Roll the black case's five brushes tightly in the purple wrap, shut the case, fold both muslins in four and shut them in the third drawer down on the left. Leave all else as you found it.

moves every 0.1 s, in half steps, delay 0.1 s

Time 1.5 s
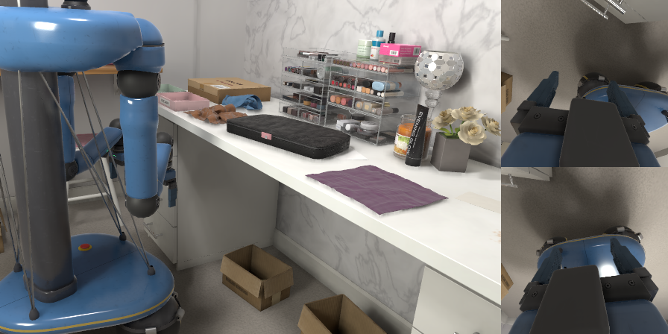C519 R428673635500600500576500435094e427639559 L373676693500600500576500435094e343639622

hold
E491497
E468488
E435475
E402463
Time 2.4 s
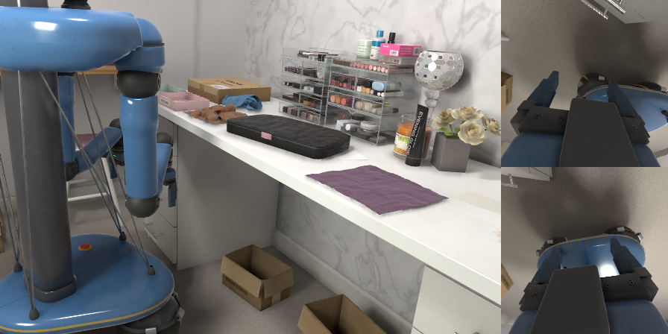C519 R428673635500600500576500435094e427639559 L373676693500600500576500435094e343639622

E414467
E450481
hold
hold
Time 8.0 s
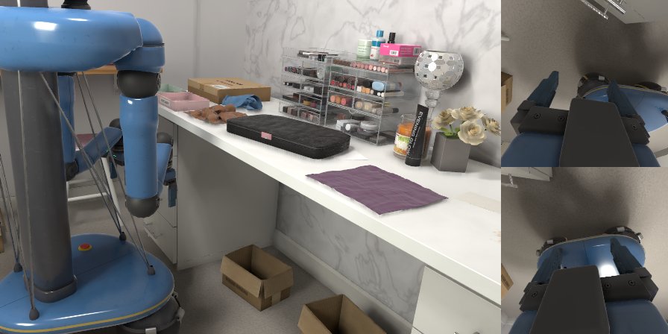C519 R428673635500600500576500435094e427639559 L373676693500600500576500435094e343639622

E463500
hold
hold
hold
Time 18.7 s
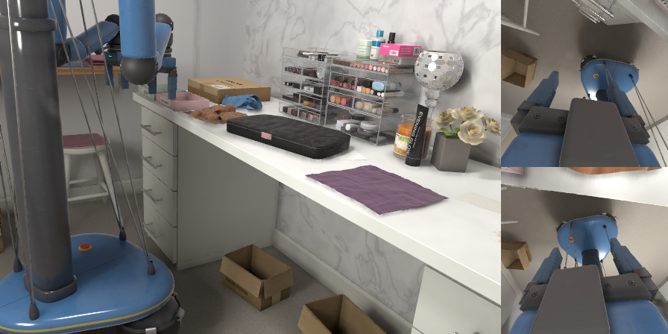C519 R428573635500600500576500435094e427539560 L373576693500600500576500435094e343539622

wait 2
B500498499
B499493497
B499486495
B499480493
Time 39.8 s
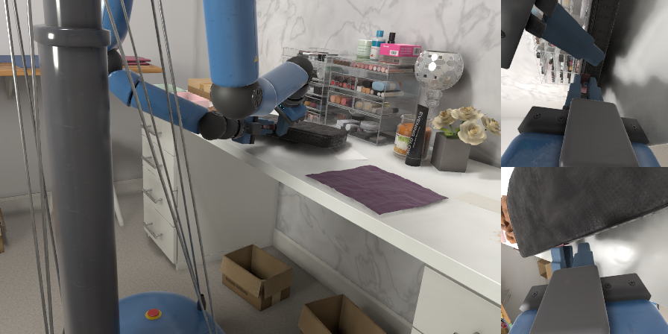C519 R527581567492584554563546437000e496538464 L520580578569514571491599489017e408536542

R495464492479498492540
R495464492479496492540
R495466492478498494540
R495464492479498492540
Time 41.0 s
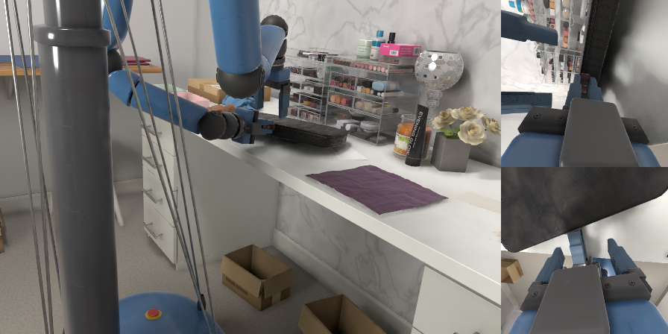C519 R518568569505599515570507429084e497531485 L520580578569514571491599489017e408536542

R478502517487498494500
R485518509
R493534503
R501542498
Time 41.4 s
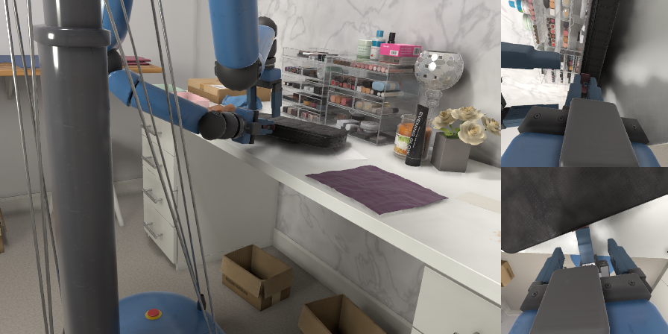C519 R514571573508599507571500430084e495528491 L520580578569514571491599489017e408536542

R501542498
R500542500500500500500
R500540500
R500524500
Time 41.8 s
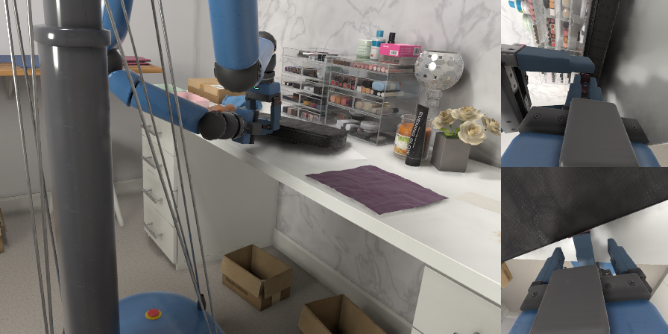C519 R515581573508599507571500430084e495529490 L520580578569514571491599489017e408536542

hold
hold
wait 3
R502498501
R504498505
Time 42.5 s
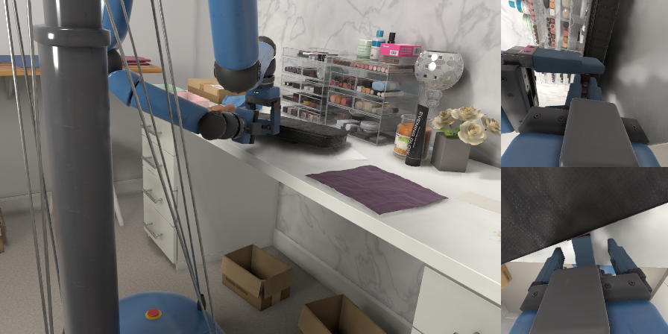C519 R515583573508599507571500430084e495529490 L520580578569514571491599489017e408536542

R506500506
R504500505
R504498505
R504498505
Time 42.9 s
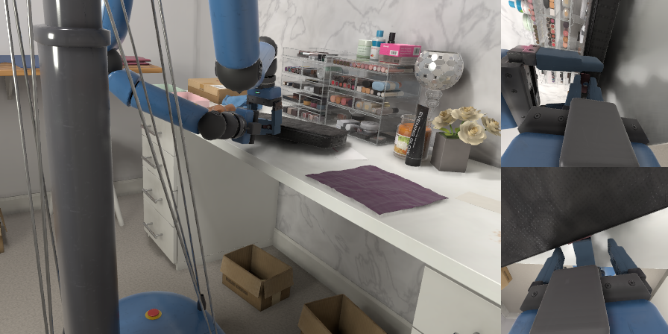C519 R516583574508599507571500430084e496529491 L520580578569514571491599489017e408536542

R505498503
R505500503
R504500505
R506498506
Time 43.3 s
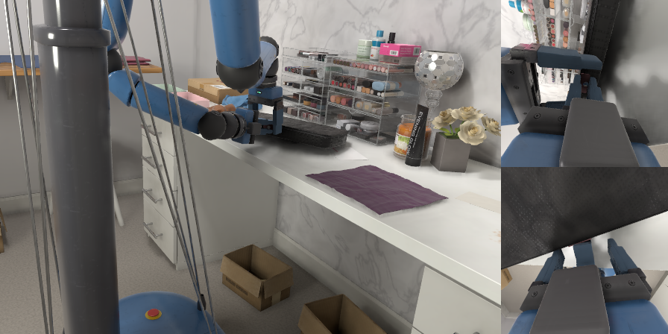C519 R517583574507599507571500430084e496528492 L520580578569514571491599489017e408536542

R507498507
R507498507
R506498506
R504500505 L498500499500500500490
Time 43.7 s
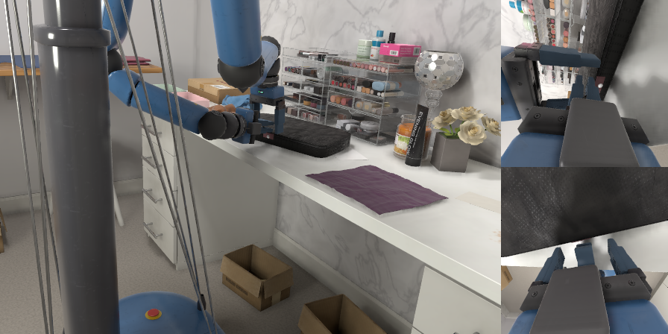C519 R518582576508599507571500430084e497527493 L520580578569514571490599490010e408536542

R504500505
L500500500
hold
hold
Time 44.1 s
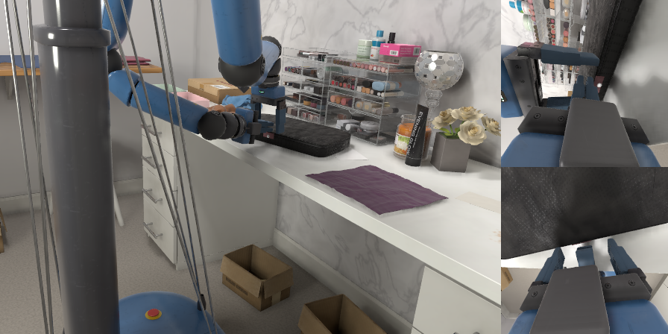C519 R519583577508599507571500430084e497527494 L520580578569514571490599490000e408536542

R496496500499498502500 L494496499498498503540
R489494498498494503500 L488494497494494506500
R487492499496492502500 L486494496494494506500
R489492498496494502500 L488498497494494506500
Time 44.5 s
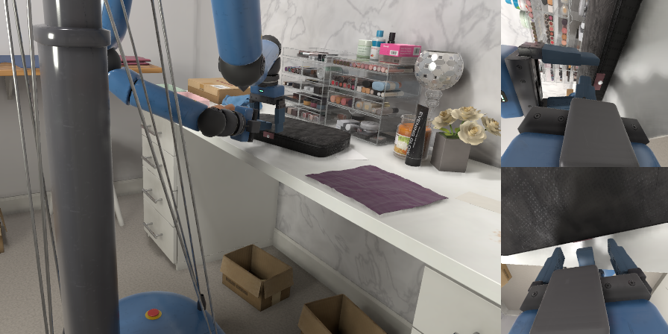C519 R517582576506600507573500432084e497527494 L518579578567518572488598487000e407536543

L494508501490496508500
L501518503489500510500
L505520503489500510500
L507520504489500510500
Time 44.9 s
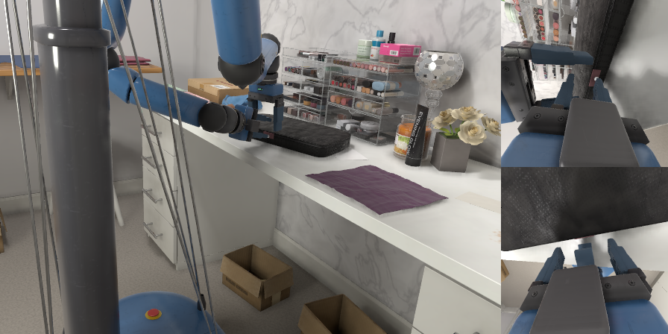C519 R516581576505600505574500433084e497526495 L517582578564527572482596480040e406536543

L504522505489500510500
L502520504489500510500
L502512501
hold
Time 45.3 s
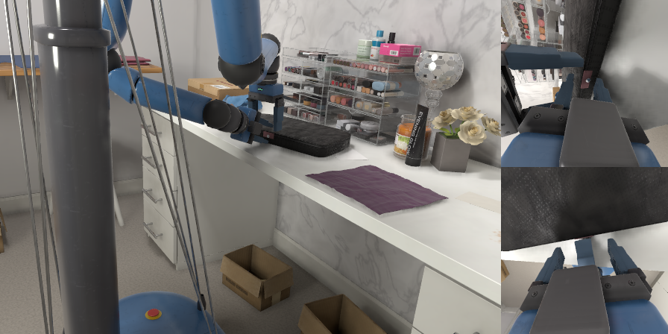C519 R516581576505600505574500433084e497526495 L518586579562537569475593472040e407536541

hold
hold
L504498505
L508498510
L510500511
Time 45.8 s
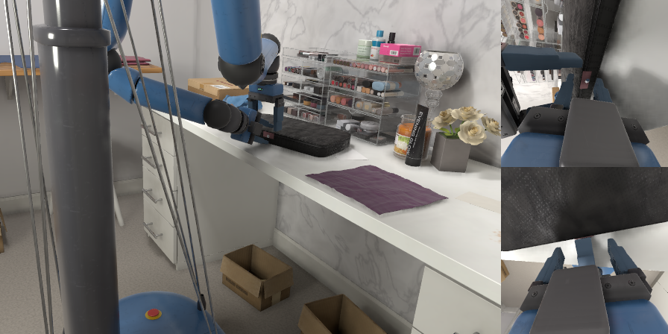C519 R516581576505600505574500433084e497526495 L519586579562537569475593472040e408536541

L508500510
L508498510
L506498509
L504498505
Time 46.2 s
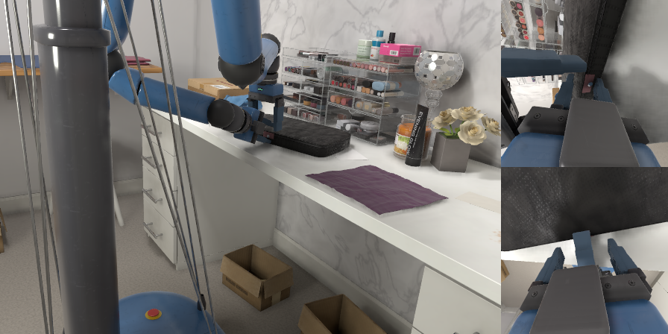C519 R516581576505600505574500433084e497526495 L521586581562537569475593472040e409537540

hold
L502500501
hold
hold
L502496501
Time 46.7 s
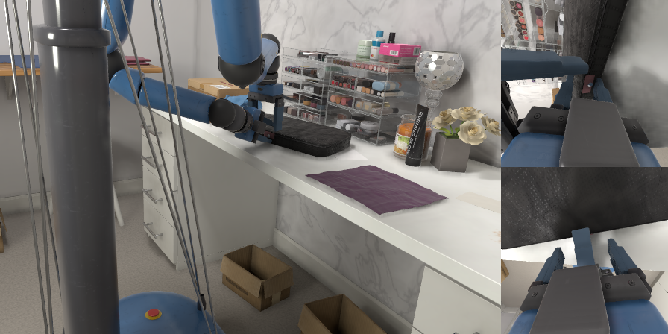C519 R516581576505600505574500433084e497526495 L521586582562537569475593472040e410537540

L503492502
L501490503501500498500
L502488501505500496500
L500488500507500493500
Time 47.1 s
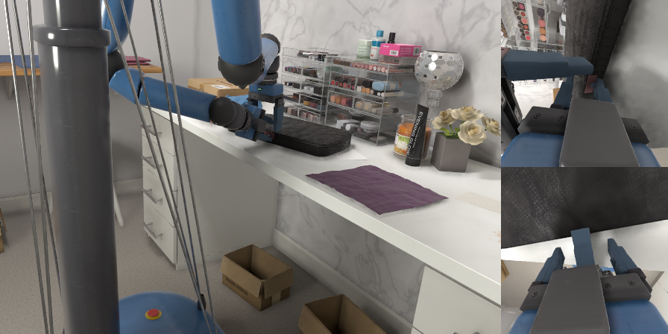C519 R516581576505600505574500433084e497526495 L521584582562536570476593473041e410537540

L500486500507500493500
L500488500508500495500
L500488500509500494494
L500490500509500494500
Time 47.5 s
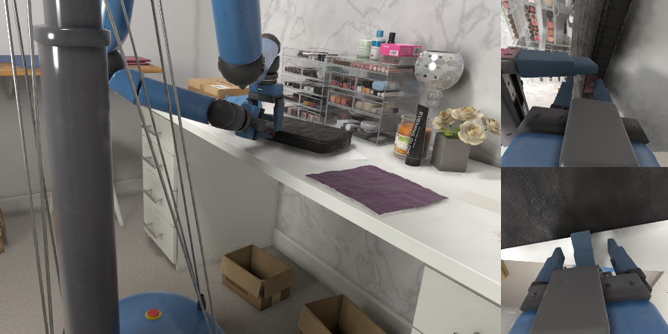C519 R516581576505600505574500433084e497526495 L522582582564530571480596478041e409537540

L500492500509500494500
L500494500507500493500
L500494500507500493500
L500494500509500494500
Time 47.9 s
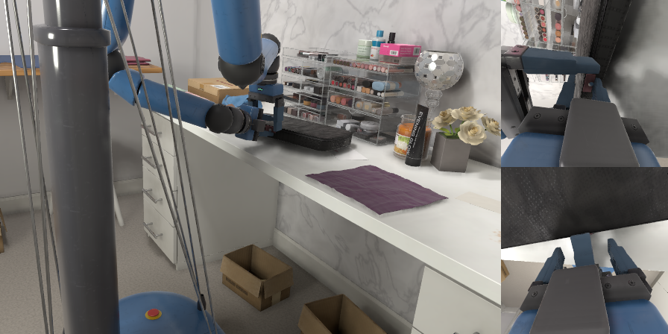C519 R516581576505600505574500433084e497526495 L522581582565522573486598483035e409537541

L500494500509500494500
hold
hold
L501498498501500498500
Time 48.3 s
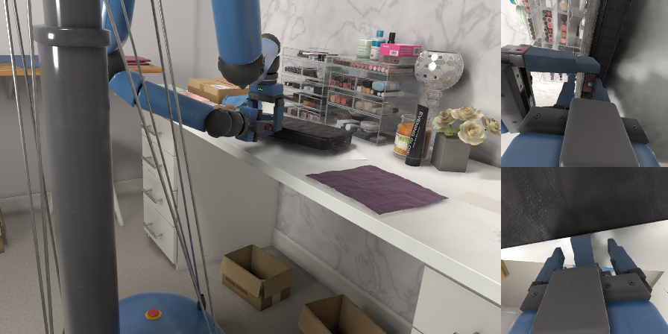C519 R516581576505600505574500433084e497526495 L522580582566517574489599488035e410537541

L501498498501500498496
L500500500
hold
L500500500500500500496
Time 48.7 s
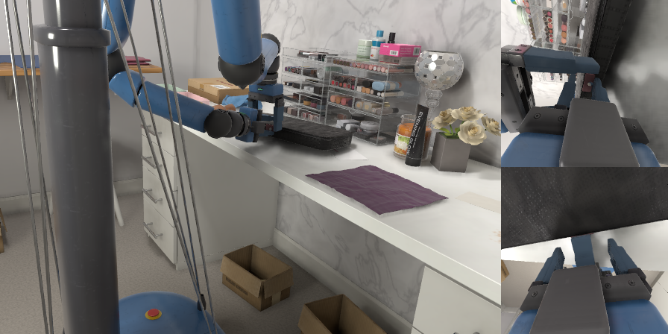C519 R516581576505600505574500433084e497526495 L522580582566516574489599488032e410537541

L502502501500500500496
L502502501500500500496
L500500500500500500496
L500500500502500501496
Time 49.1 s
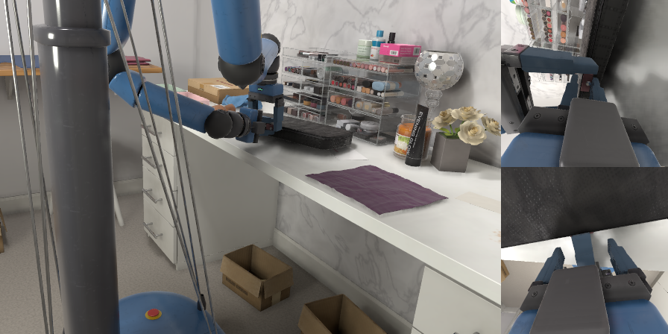C519 R516581576505600505574500433084e497526495 L522581583566516574489599487025e411537541

L500498500502500501496
L500498500501500498496
L500498500501500498496
L500498500500500500496
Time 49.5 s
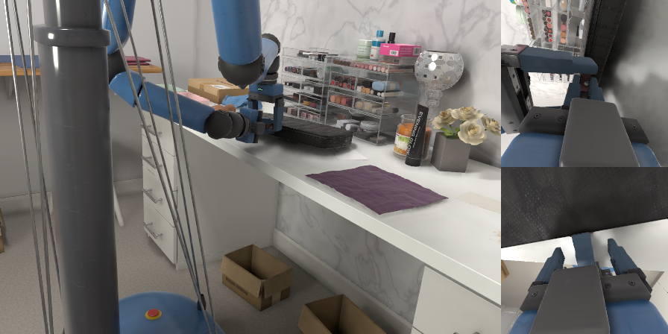C519 R516581576505600505574500433084e497526495 L522581583566516574490599488020e411537541

hold
L500500500502500501496
hold
L500498500500500500500
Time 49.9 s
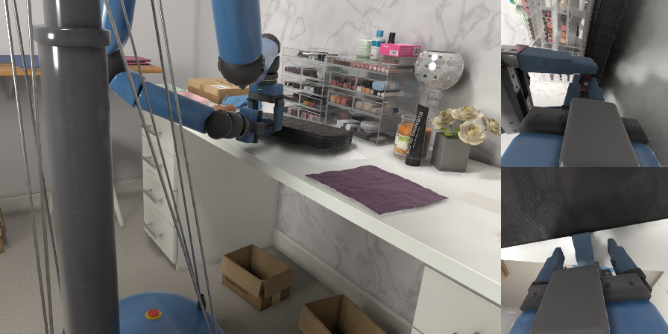C519 R516581576505600505574500433084e497526495 L522581583566516574489599488020e411537541

hold
hold
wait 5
R501500503
R504502505
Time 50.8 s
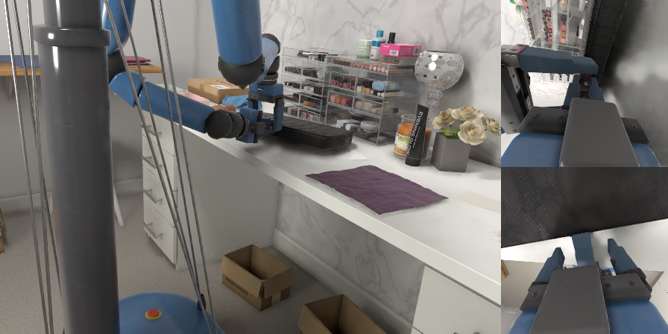C519 R516581576505600505574500433084e497526495 L522581583566516574490599488020e411537541

R506502506
R504502505499498502500
R504502505
R506504506
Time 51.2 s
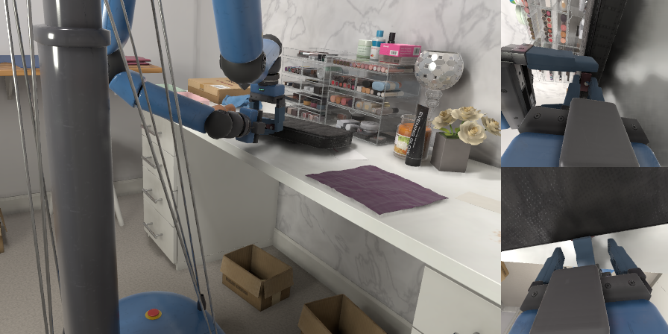C519 R517582578504600505575500434084e498525496 L522581583566516574490599488020e411537541

R506504506
R504502505
R504500505
R506500506
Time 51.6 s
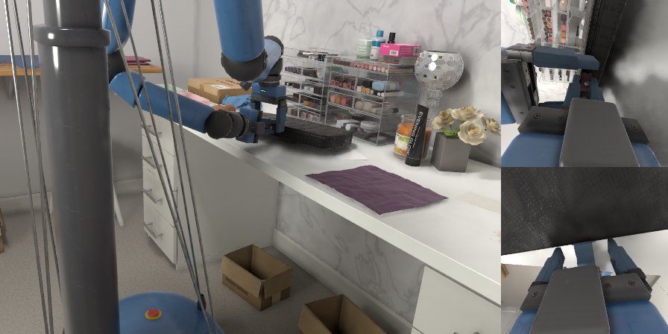C519 R518583579504600505575500434084e498524498 L522581583566516574490599488020e411537541

R506498506
R504498505
R506500506
R506500506
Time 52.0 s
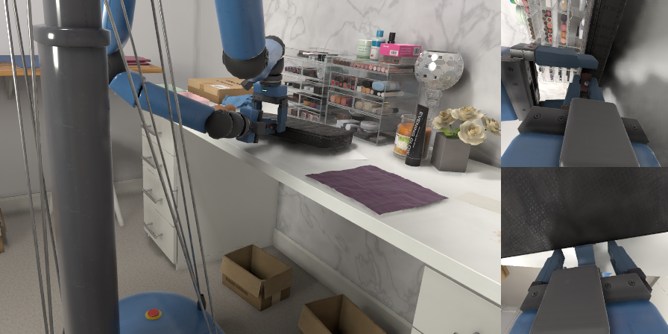C519 R519582580504600505575500434084e499523499 L522581583566516574490599488020e411537541

R506500506
R502502504 L497498498502500501496
R502504501 L498500499500500500496
L500500500500500500500
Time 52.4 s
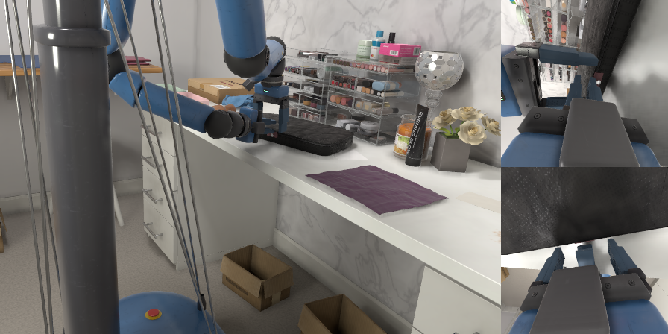C519 R520583581504600505575500434084e500522500 L522581583566516574489599488016e411537541

L500500500500500500496
L500500500500500500497
hold
L500500500500500500497
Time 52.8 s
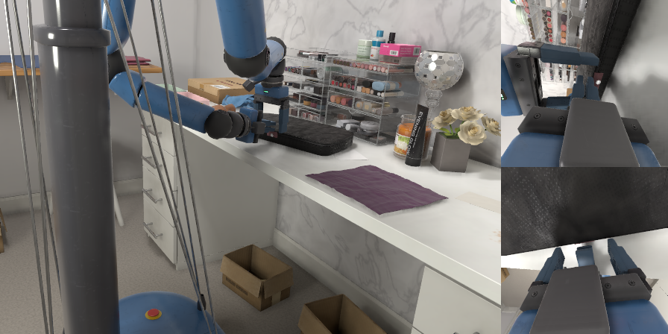C519 R521583581504600505575500434084e500522500 L522581583566516574489599488007e411537541

hold
hold
R501488498 L486496503
R501470498 L461492509
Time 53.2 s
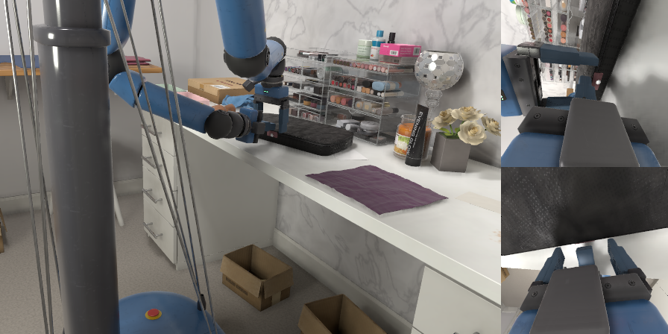C519 R520583581504600505575500434084e500522500 L522581583566516574490599488000e411537541

R499458497 L447492514
R500454496500500500465 L444492515
R503466488501500498500 L456488515494494499500
R507482474504500498500 L474486515485488498500
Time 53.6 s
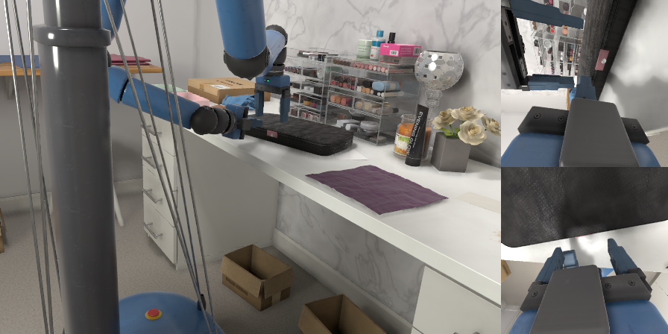C519 R521574580504600505575500434084e500523500 L510579586565517574489599487000e401535539

R509494463505500496500 L488484516479482496500
R510494461506500494500 L492484514478480498500
R510494461506500494500 L490484513478482498500
R510494461506500494500 L487484513478482498500
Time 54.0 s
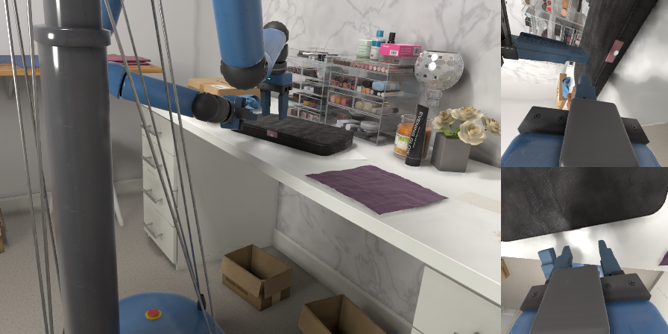C519 R523572572508599510575500434049e498528492 L507576589556528578494595471000e399534538

R509494463506500494500 L487484513478482498500
R509494463506500494500 L490484513476482497500
R509494463506500494500 L490484513476482497500
R510494461503500495500 L490484513478480498500
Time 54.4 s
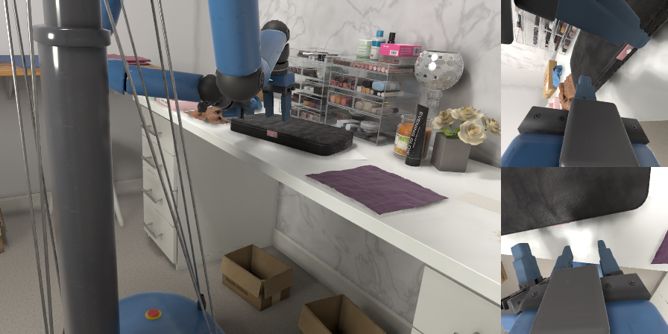C519 R525571564512598514575500434049e497533482 L505572592546541579501588453000e399534537

R510494461503500495500 L490484513478480498500
R507496462506502494500 L491486511478482498500
R504498467506502494500 L502490508478482498500
R501502475505500496500 L522494506476480497500
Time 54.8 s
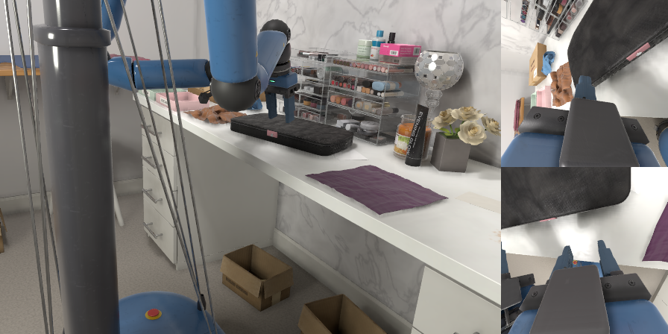C519 R526570555516597518575500433049e495536473 L503569594535554576510579439000e402535535

R501506479505500496500 L535496505476480497500
R503508480505500496500 L537498504476480497500
R503508480505500496500 L537498504476480497500
R500508481 L537498504476482497500
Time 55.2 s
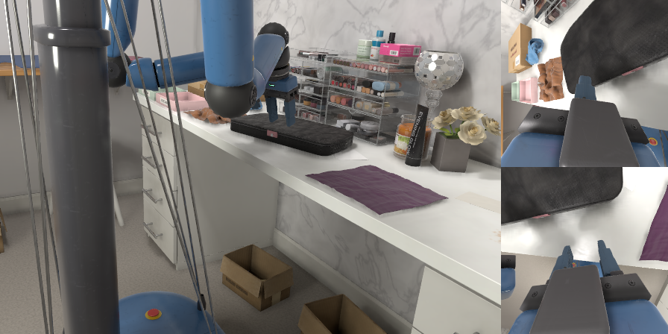C519 R527571551519596522575500433049e493538466 L510569596526567570523566428000e415538537

R498508480502500497500 L537498502476482497500
R499508478505500496500 L537498502475480499500
R500506481505500496500 L538498503475480499500
R501506479505500496500 L538498503476480497500
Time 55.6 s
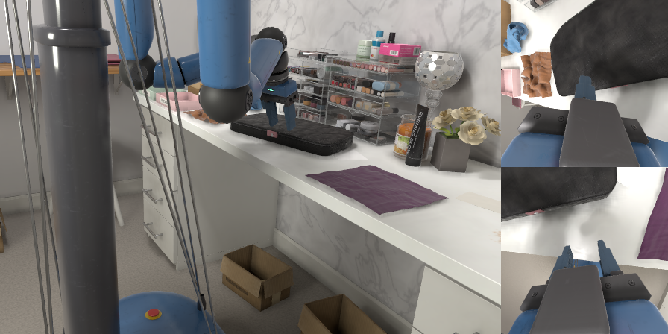C519 R527573546522594525575500433049e491539459 L518568596517579559535551422000e431539540

R501506479505500496500 L538496503476480497500
R499508478505500496500 L537496502476480497500
R500508481505500496500 L537496502476482497500
R500508481503500495500 L539496501476482497500
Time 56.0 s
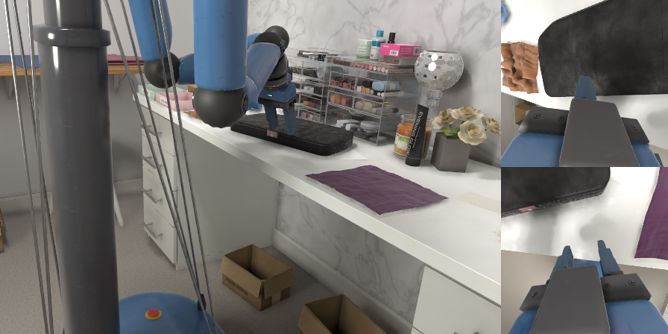C519 R527574542525593528575500434049e489539452 L527568597511588546548535420000e446538545

R501506479503500495500 L539496501476480497500
R499506478505500496500 L538496500476480497500
R498508487 L546498498478484498500
R496508500 L559504496480486497500
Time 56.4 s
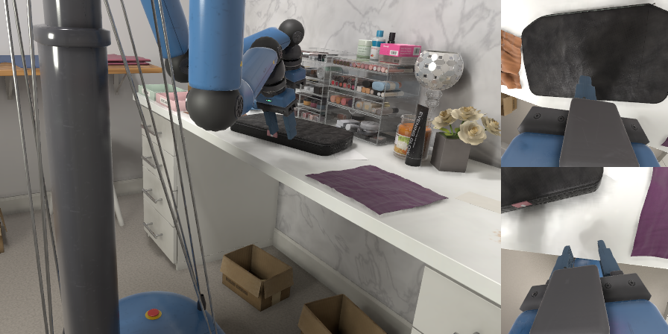C519 R527576537528591531575500434049e486539445 L536567597508595530561520423000e458535551

R495508509 L567510494485488498500
R495508511 L570512494485488498500
R494508510 L570510494485488498500
R492508509 L570508494485490498500
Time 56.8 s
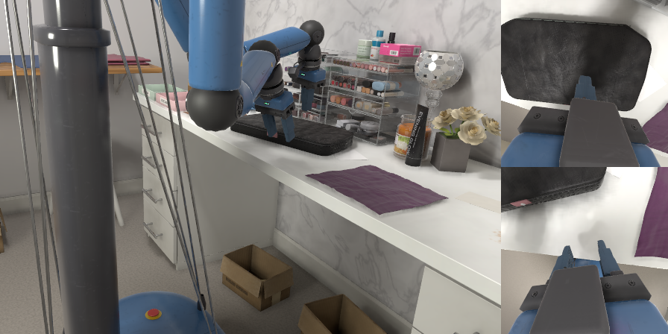C519 R526578539528591531575500433049e487539445 L551569596506598519568510428000e472528556

R494508510 L569510491485490498500
R494508510 L568510493486488496500
R494506506 L550506496490492496500
hold
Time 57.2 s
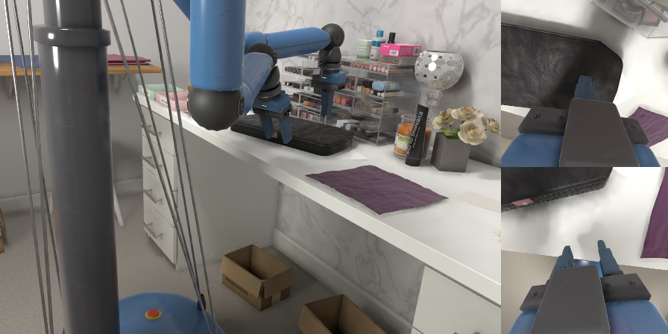C519 R524580541528591531575500433049e487539447 L566572594507599509574501433000e486518561

L503498499
L498498499500500500500
hold
hold
